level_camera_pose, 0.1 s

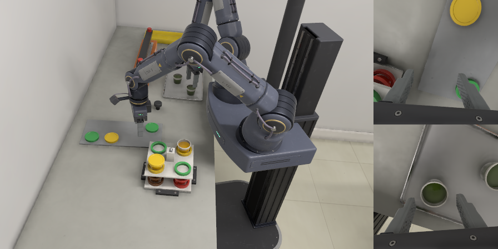R 93 887 1361, 0 100 0, -41 0 91, 62. L -115 869 990, 0 100 0, -24 0 97, 66. Base. Camera 962, 5 65 76, 100 -8 0
R523722590500600500459500591062 L471717498500600500476500597066 B500500500

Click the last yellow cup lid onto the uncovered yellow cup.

L459722500500600500476500597066
